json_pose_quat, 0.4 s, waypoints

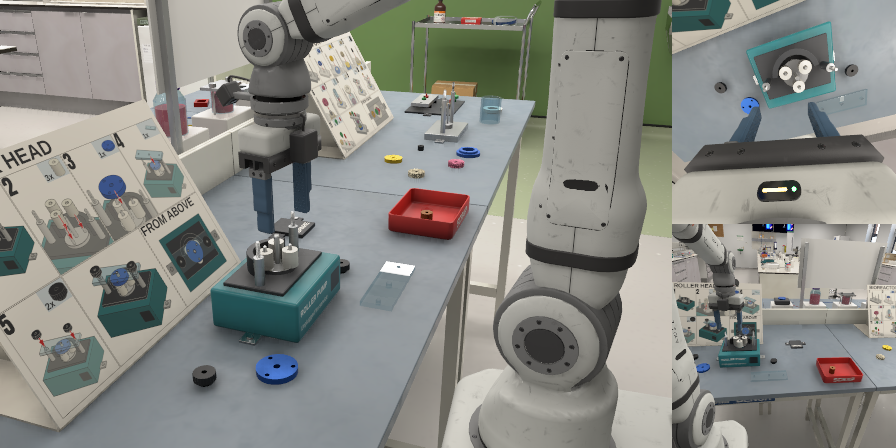R 404 -80 165, 0 -1 -100, -26 -97 1, 68. Camera 103 647 484, 28 -88 -39, -95 -30 -1
{"arm": {"position": [0.404, -0.080, 0.165], "rotation": [0.004, 0.992, -0.129, 0.002], "gripper": 0.068}}

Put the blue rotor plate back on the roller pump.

{"arm": {"position": [0.385, -0.002, 0.116], "rotation": [0.003, 0.909, -0.416, 0.000]}}
